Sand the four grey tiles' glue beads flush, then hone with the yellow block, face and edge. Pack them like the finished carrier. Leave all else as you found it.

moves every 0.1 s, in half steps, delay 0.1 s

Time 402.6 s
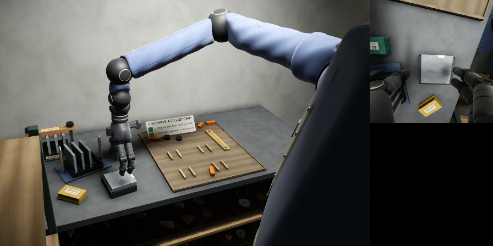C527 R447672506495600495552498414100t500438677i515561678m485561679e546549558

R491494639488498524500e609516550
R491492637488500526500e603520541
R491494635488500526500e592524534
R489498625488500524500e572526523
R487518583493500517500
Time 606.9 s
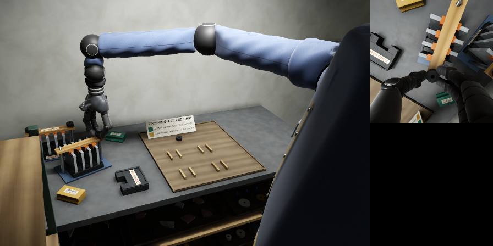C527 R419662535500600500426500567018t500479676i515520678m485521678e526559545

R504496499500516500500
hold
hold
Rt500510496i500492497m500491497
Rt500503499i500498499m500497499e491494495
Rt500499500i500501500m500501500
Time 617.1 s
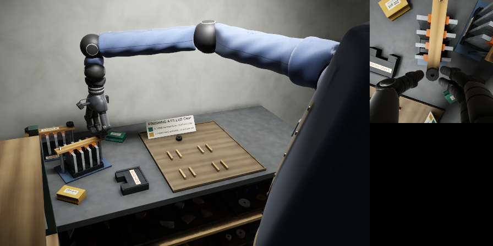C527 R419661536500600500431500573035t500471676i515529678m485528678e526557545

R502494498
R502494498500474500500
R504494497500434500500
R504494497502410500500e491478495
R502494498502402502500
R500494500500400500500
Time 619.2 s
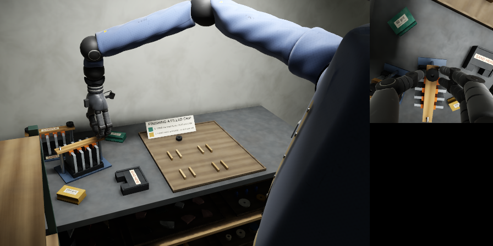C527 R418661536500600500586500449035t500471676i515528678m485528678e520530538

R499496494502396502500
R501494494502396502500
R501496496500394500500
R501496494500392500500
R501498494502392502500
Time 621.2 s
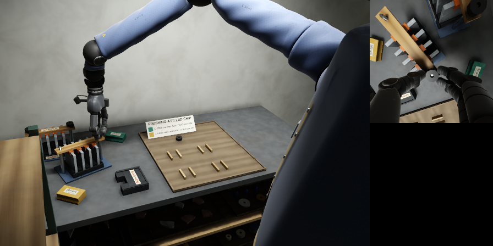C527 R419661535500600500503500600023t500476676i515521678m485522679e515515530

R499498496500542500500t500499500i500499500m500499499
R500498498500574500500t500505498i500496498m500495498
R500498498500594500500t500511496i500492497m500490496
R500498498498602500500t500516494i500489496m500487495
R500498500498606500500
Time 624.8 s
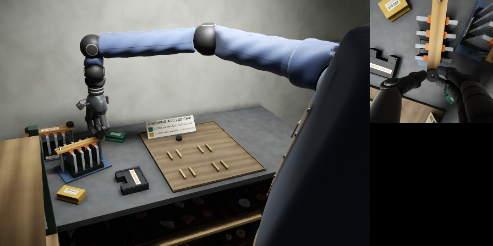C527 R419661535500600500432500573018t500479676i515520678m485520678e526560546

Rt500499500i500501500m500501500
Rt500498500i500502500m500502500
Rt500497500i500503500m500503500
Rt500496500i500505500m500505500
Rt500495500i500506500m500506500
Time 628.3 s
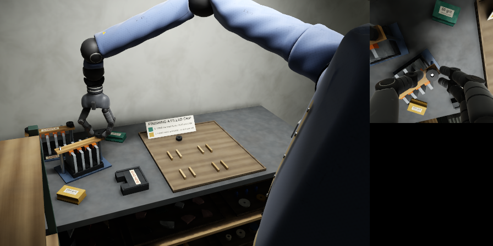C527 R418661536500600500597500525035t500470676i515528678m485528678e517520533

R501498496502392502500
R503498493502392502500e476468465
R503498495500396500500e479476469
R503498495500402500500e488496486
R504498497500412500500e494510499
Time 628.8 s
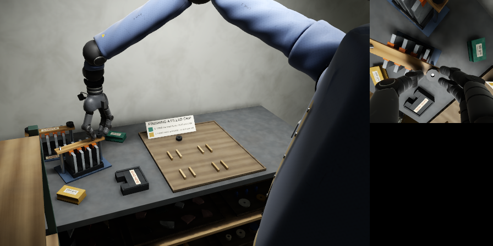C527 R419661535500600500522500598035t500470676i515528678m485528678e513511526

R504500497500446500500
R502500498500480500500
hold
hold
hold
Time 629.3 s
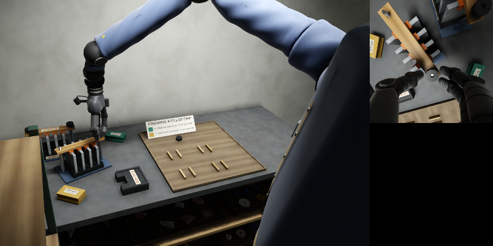C527 R419662535500600500497500600035t500470676i515528678m485528678e513511526

hold
R502496498500504502500t500504500i500495500m500495500e499520508
R500496498500506500500e502526512
R502496498500506500500t500504500i500495500m500495500e500528512
R499496496500506500500t500504500i500495500m500495500e500524510
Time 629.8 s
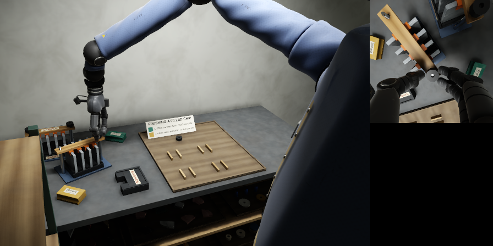C527 R419661535500600500501500600026t500474676i515523678m485523678e515514528

R502498498502506500500t500504500i500495500m500499500e502524510
R501498496502512500500t500504500i500495500m500501500e502532514
R501498496500544500500t500499500i500499500
R500498498498580500500t500509497i500492497m500490497
R500498500500598500500t500520491i500483493m500481493
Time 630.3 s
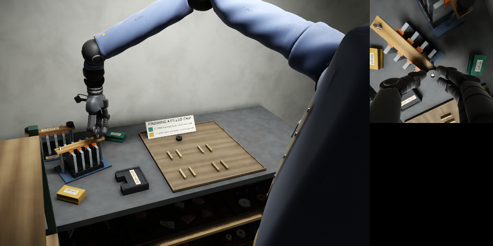C527 R418661535500600500534500594022t500477676i515520678m485523678e517520533

R502496500500602498500t500529486i500477490m500475490
R502496498500604500500
R502496498500606500500m500478491
R502496500498606500500
R502496500498604500500
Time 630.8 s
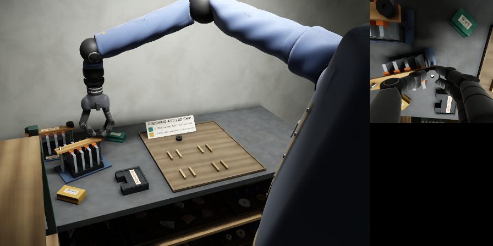C527 R418662536500600500597500524017t500479675i515518677m485520677e521532539

R502496500500600500500
R502496500500594500500e496524501
R502494500500586500500
R502494498500586500500
R504496499500592500500
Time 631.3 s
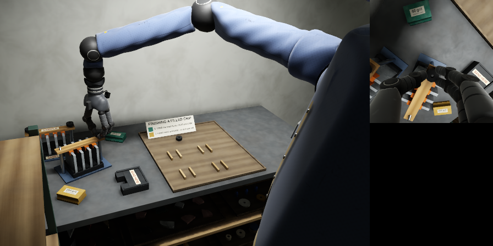C527 R418662536500600500580500441017t500479675i515518677m485520677e523539542

R504496499498598500500e501530504
R504496499498600500500
R504494499500602500500
R504494497500600498500
R504496497500598498500
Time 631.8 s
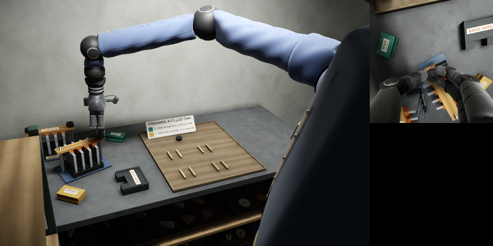C527 R419662537500600500500500400017t500479675i515518677m485520678e525547544

R504496497500598500500
R504496497500598500500e498524500
R504494497500596500500
R504496497500596500500
R504494497500596500500
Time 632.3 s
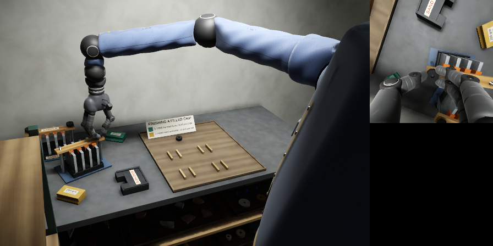C527 R419662536499600500416499446017t500480675i515518677m485521678e526554546

R502494498500574498500
R502496498500542500500
R502494500500520500500e491470493
R502494500
R502494500502504500500
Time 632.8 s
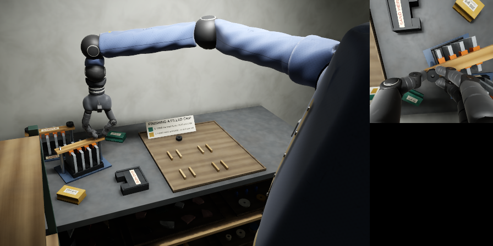C527 R420662536500600499404500472017t500480675i515518677m485521678e526552545

Re493492495
hold
hold
R502494500500524500500e489490492
R502494498500546500500e486474488
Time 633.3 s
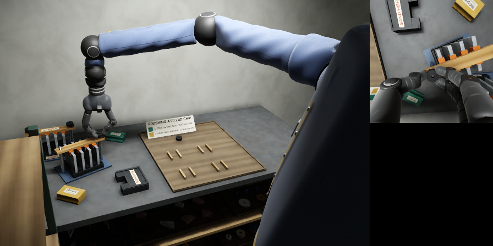C527 R420661536500600499402500483017t500480675i515518677m485521678e526549545

R502496498500554500500t500526488m500476490e486468486
R502494498500550500500e486472486
R502494500500532500500
R502496500502514500500
hold
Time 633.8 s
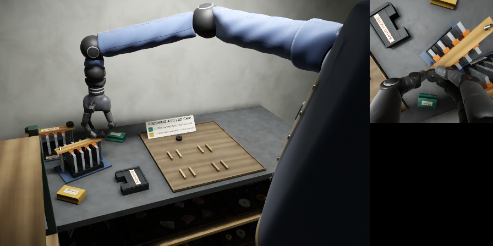C527 R420662535500600500400500509018t500479675i515518677m485522678e524543544

hold
R500494500500526500500e489490494
R500494500500546500500
R500494502500554500500
R503494504500552500500i500484493m500473489
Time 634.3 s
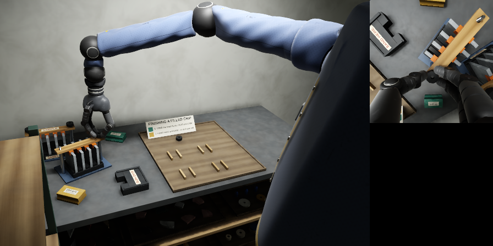C527 R419662534500600500408500538015t500480675i515513676m485523678e524543544

R505494505500534500500
Ri500488494m500471488e484468488
Re484468488
Re484464486
Re484464486
Re484464486
Rt500520491i500492496m500477491e484464486
Rt500507498i500497499m500492498e484464486
Rt500499500i500501500m500501500e484464486
Rt500498500i500502500m500502500e484466486
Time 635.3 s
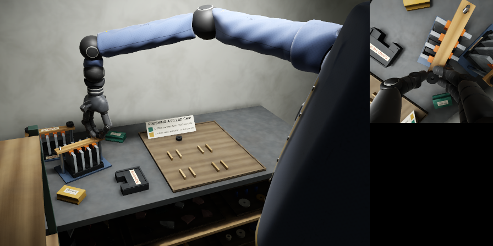C527 R419661534499600499411500547018t500479676i515513677m485526679e524544544

Rt500497500i500503499m500502500e484466486
Rt500496500i500504499m500503500e484466486
Rt500491500i500516500m500507499e484466486
Rt500492501i500519501e484464486
Ri500518501m500502500e482464487
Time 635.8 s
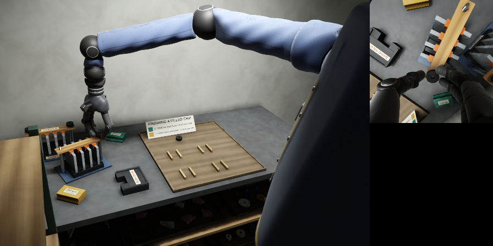C527 R420661536500600500412500548039t500470676i515529677m485533678e525544545

Ri500508501m500499500e479468485
R499494494i500500501
R499474494t500499500i500496500m500498500
R499454494
R501448496i500498500
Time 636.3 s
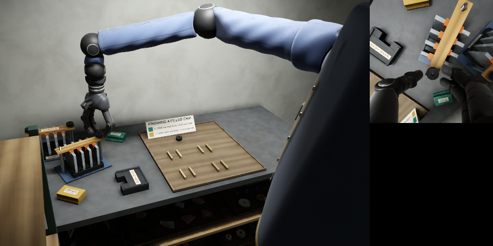C527 R419657535499600500412500548040t500468676i515531678m485531678e525542545

R504456497e483414480
R504470497e480420479
R498476498
R504498497
hold
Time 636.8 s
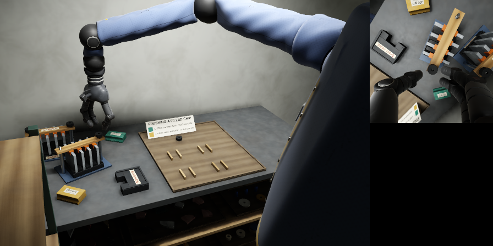C527 R419650536499600500412500548040t500468676i515531678m485530678e524529543

hold
hold
hold
hold
hold
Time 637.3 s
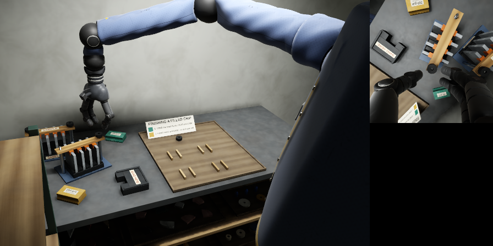C527 R419650536500600500412500548040t500468676i515531678m485530678e524529543

R535506515500488500500
R568514536500476500500
R597520554500468500500e575500551
R609524562500464500500e585496552
R613526563500462500500
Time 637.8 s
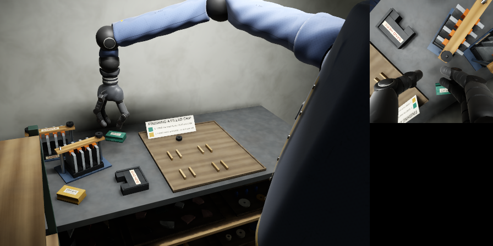C527 R438655547499600500404499527040t500468676i515531678m485530678e540528554

R615526561500460500500
R613524561502460500500e591502540
R613526563502460498500e588500535
R613524563500460498500e590504532
R613524563500460500500e592504530
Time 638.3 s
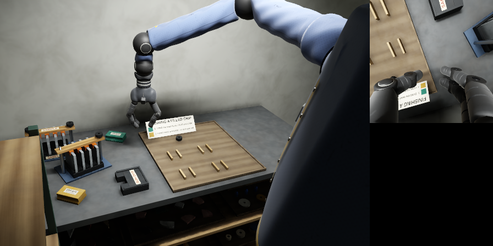C527 R472663566500600500401500485040t500468676i515531678m485530678e568528566

R615528563500462500500e600526529
R613526563500462500500e601536525
R613530561502460500500e598538519
R602532557502462500500e587540515
R568540536500476498500e548540507
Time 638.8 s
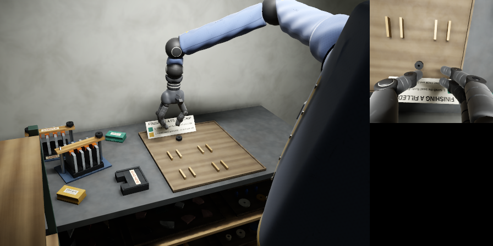C527 R499671582499600500411499454040t500468676i515531678m485530678e596535572

R529544516e508530501
R506532501502498500500e492522499
R500510498
hold
R505504495
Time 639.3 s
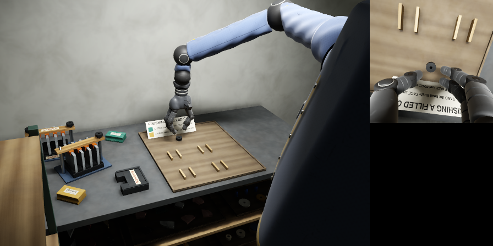C527 R503679584500600500413500450040t500468676i515531678m485530678e598539573

hold
hold
hold
hold
hold
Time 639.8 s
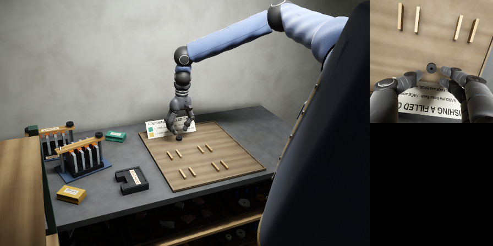C527 R503679585500600500413500450040t500468676i515531678m485530678e598539573

R501522496
R501546494
R501550496
R502538498
R502518498
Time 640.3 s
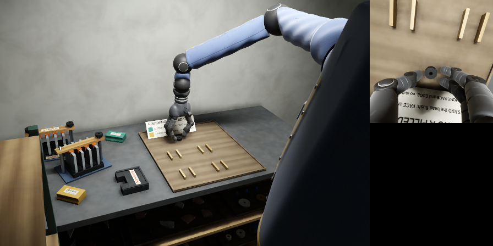C527 R503690584500600500413500450040t500468676i515531678m485530678e595544572

R501502496
hold
hold
Rt500504500i500496500m500496500
Ri500495500m500495500
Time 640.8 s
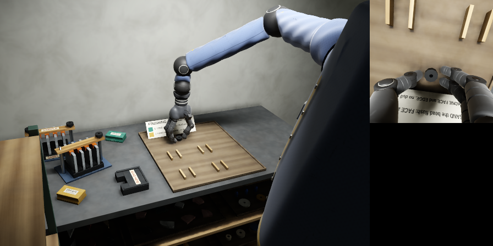C527 R503690584499600500413500450039t500469676i515530678m485530678e595544572

Rt500504500m500495500
Rt500504500i500495500m500495500
Rt500504500i500495500m500495500
Rt500504500m500495500
Rt500504500i500495500m500495500
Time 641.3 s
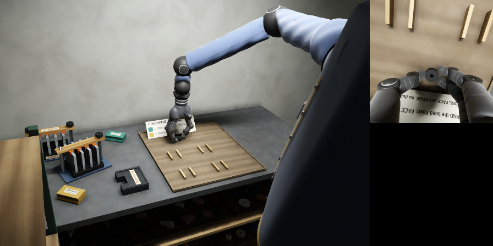C527 R503690584499600500413500450025t500475676i515523678m485522678e595544572

Rt500504500i500495500m500495500
Rt500499500i500501500m500495500
Rt500501500i500499500m500499500
Rt500506498i500495498m500497498
Rt500511496i500492497m500494497
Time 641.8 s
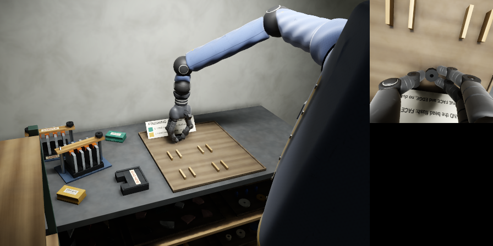C527 R503690584500600500413500450022t500476677i515521678m485519678e595544572

Rt500509497i500493498m500495498
Rt500509497i500493498m500494498
hold
hold
R502474498
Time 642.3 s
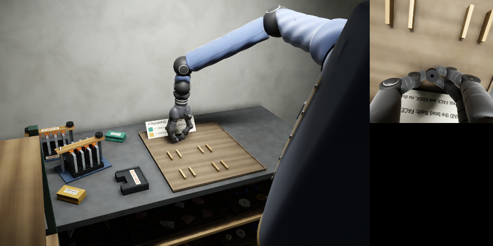C527 R503690584500600500413500450020t500477676i515521678m485519678e595544572

R499454496500498500500
R493444493500494500500e498474498
R486444486500486498500
R461436470500464498500
R438430451500440500500t500509497i500492498m500493498
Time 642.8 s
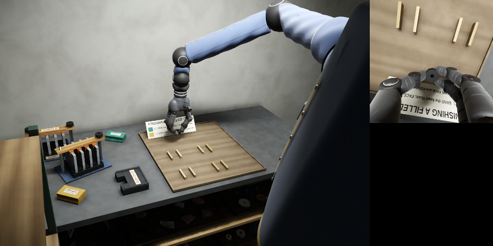C527 R499676581500600500421499438020t500477676i515521678m485519678e595537572

R422424439502424500500t500511496i500491497m500492497e431454488
R415422436502416500500t500512496i500490497m500491497e420448482
R411428433500414500500t500513496e411452477
R408440429500414498500e407458474
R401454426500414500500e396462468
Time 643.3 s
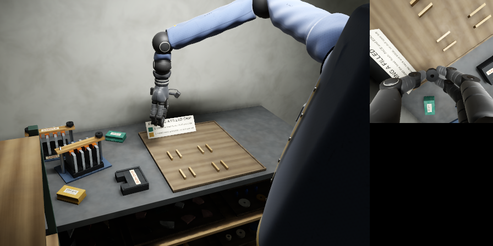C527 R473657562500600500495500400019t500478676i515520678m485518678e574523567

R399476421500416500500e389474461
R394486419502416500500e393504462
R395490421502418502500e397516459
R397498421500418500500e393506450
R397498421500418502500e389494440
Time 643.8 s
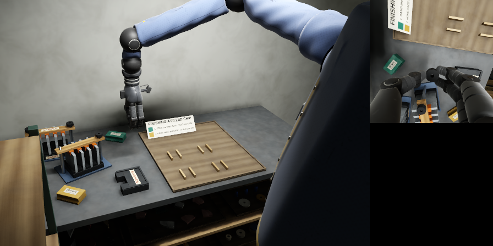C527 R447655543501600500561500421019t500478676i515520678m485518678e545521555

R394494419500418502500e388488432
R394494419500418502500e394506433
R397494421500418502500e402520432
R399494423500418502500e403514422
R399492421502416502500
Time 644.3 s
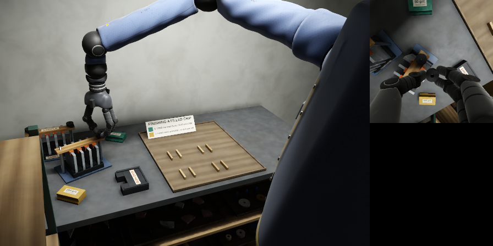C527 R418655522501600499599499488019t500478676i515520678m485518678e517520535

R397486421502416502500
R399486423500418502500e410518405
R408490429500424502500e424526413
R442508452500448502500e448536439
R472522476500476502500e473546472
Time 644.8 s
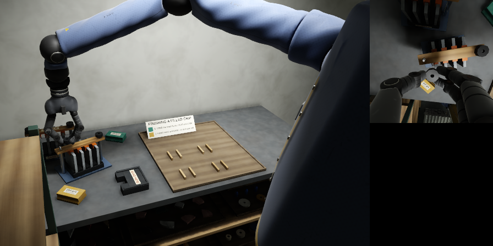C527 R393653504501600500584500554019t500478676i515520678m485518678e495522512

R493522493500492502500e489542492
R498508498500496502500
hold
R501500494
hold
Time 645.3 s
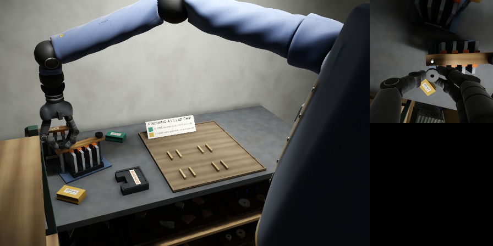C527 R392657503500600499582500558019t500478676i515520678m485518678e494526511

R502498498
hold
hold
hold
hold
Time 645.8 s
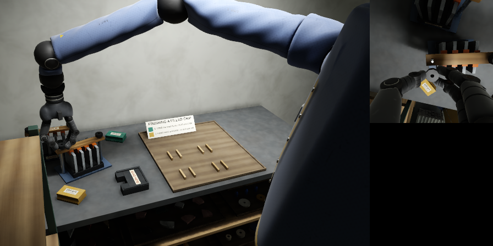C527 R392657503500600500582500558019t500478676i515520678m485518678e494526511

R490498512i500489496
R480500525
R480504525
R486508516502496502500e485536484
R495506507502478502500e491532491
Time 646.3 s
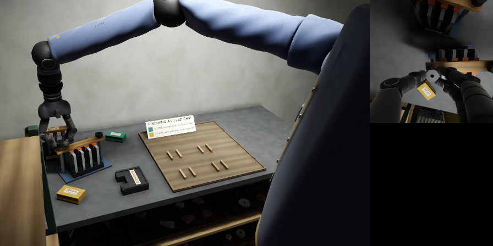C527 R388659509500600500581500559019t500478676i515520678m485518678e492530509

R502502500500460500500
R504500497500450500500e493514491
R503502495502448502500
R502502498502450502500e493514491
R502500498500450500500e493520491
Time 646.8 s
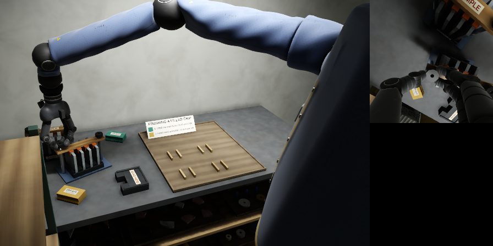C527 R388660509500600500544500590019t500478676i515520678m485518678e492531509

R504502497500450500500
R504504497500450500500
R502498498502450500500
R502500498502448500500
R502502498500448502500
